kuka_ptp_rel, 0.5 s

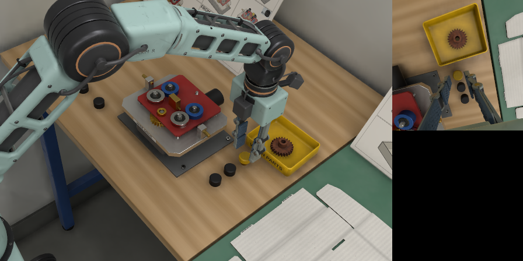R joints 14 38 10 81 -6 61 -9, 598 -68 58, 1 1 -100, 11 -99 -1, 36. Torso joints 284. Base. Camera 56 -583 939, 40 52 -75, 83 -56 6

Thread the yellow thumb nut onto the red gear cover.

PTP_REL {A1 -0.10, A2 1.56, A3 -0.27, A4 1.60, A5 -0.25, A6 -3.17, A7 0.15}
